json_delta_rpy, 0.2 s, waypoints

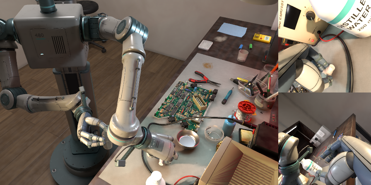R 556 233 90, 51 86 2, 86 -51 1, 25, tips 15 28 122, 23 67 123, 5 68 123, -8 29 64, -17 31 57. L 605 418 22, -38 16 -91, -38 -93 -1, 16, tips 15 -31 122, 24 -62 122, 6 -64 123, -8 -29 64, -17 -31 56. Camera 1054 306 694, -76 6 -65, 7 100 0

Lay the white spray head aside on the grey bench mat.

{"right": {"position": {"x": 0.2, "y": -0.1, "z": -0.1}, "rotation": {"roll": 0.0, "pitch": 0.0, "yaw": 0.1}, "grip": 0.09, "thumb": {"thumb_x": 3.0, "thumb_y": 24.8, "thumb_z": -9.0}, "index": {"index_x": -1.2, "index_y": -14.1, "index_z": -3.7}, "middle": {"middle_x": 0.0, "middle_y": -12.4, "middle_z": -5.0}, "ring": {"ring_x": -0.3, "ring_y": 0.3, "ring_z": -1.6}, "little": {"little_x": 0.6, "little_y": 0.0, "little_z": 0.8}}, "left": {"position": {"x": 0.1, "y": 0.0, "z": -1.4}, "rotation": {"roll": -0.1, "pitch": -0.1, "yaw": 0.0}, "grip": 0.01, "thumb": {"thumb_x": 1.0, "thumb_y": -21.0, "thumb_z": -8.5}, "index": {"index_x": -1.5, "index_y": 7.5, "index_z": -2.0}, "middle": {"middle_x": -1.0, "middle_y": 13.5, "middle_z": -6.0}, "ring": {"ring_x": -0.2, "ring_y": -0.3, "ring_z": -1.1}, "little": {"little_x": 0.5, "little_y": 0.0, "little_z": 0.6}}}
